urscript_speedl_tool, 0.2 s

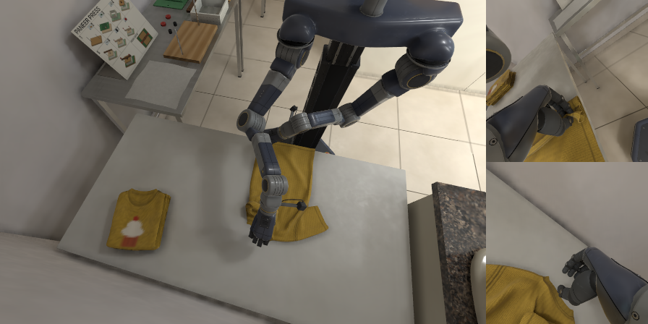R 62 875 127, -1 100 -4, -30 -4 -95, 25, tips 15 26 124, 21 66 125, 4 67 125, -13 67 121, -28 69 109. L 98 919 551, 0 100 0, 99 0 -17, 0, tips 15 -42 123, 22 -56 125, 4 -56 124, -12 -51 121, -28 -53 109. Base. Camera 943, -2 90 44, 100 3 0

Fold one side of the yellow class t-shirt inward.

speedl(in_tool([-0.117, -0.038, -0.067, -0.13, 0.03, -0.04]), a=5) # right
rq_move(190) # right
set_thumb([0.000, 0.000, 0.000]) # right
set_index([0.000, 0.000, 0.000]) # right
set_middle([0.000, 0.000, 0.000]) # right
set_ring([0.000, 0.000, 0.000]) # right
set_little([0.000, 0.000, 0.000]) # right
speedl(in_tool([0.000, 0.000, 0.000, 0.00, 0.00, 0.00]), a=5) # left
rq_move(255) # left
set_thumb([0.000, 0.000, 0.000]) # left
set_index([0.000, 0.000, 0.000]) # left
set_middle([0.000, 0.000, 0.000]) # left
set_ring([0.000, 0.000, 0.000]) # left
set_little([0.000, 0.000, 0.000]) # left
set_base([0.000, 0.000, 0.00])
